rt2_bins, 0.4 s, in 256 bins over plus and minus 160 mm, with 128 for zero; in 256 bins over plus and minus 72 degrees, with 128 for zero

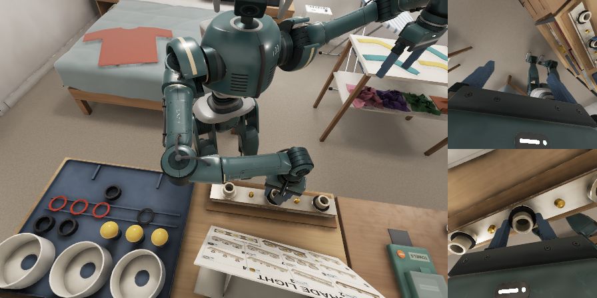R 450 -66 78, 0 -1 -100, -69 -73 1, 54. L 351 332 401, 0 0 -100, 0 -100 0, 110. Base. Camera 609 -397 736, -50 31 -81, 45 89 7

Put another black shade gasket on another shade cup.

0 128 128 124 128 128 128 152 128 128 128 128 128 128 0 128 128 128
